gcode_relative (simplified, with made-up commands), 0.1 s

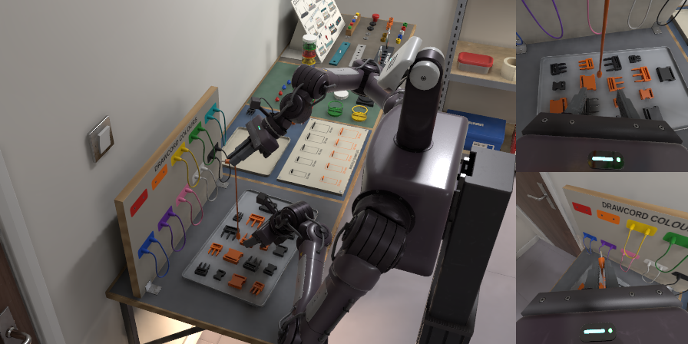R 495 -69 327, 64 45 -62, 58 -82 -1, 10. L 433 -57 77, 63 -18 -75, -28 -96 0, 56. Base. Camera -23 1058 1276, 29 -72 -63, -93 -37 0

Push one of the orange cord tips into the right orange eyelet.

T1 G91 G1 X0.0 Y0.0 Z0.0 A0.0 B0.0 C0.0 S0.0
